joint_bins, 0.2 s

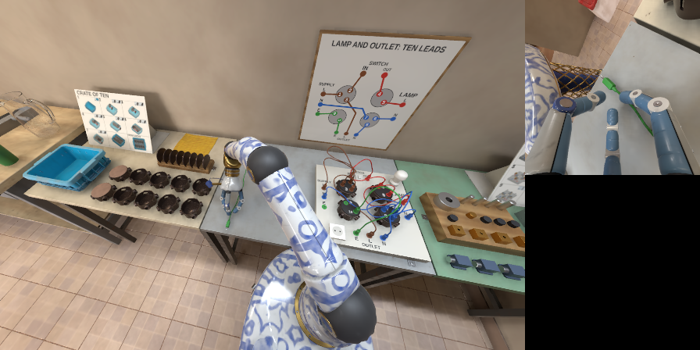R joints -44 58 -4 72 27 87 27, 323 369 44, -67 -6 -74, 74 3 -67, 24, tips 0 -20 147, 17 10 146, -17 10 147. Torso joints 518. Base. Head 12 52. Camera 14 166 716, 61 12 -78, 20 -98 0

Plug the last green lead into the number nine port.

122 119 130 153 131 109 128 43 128 128 128 128 128 128 128 128 128 128 128 128 128 128 128
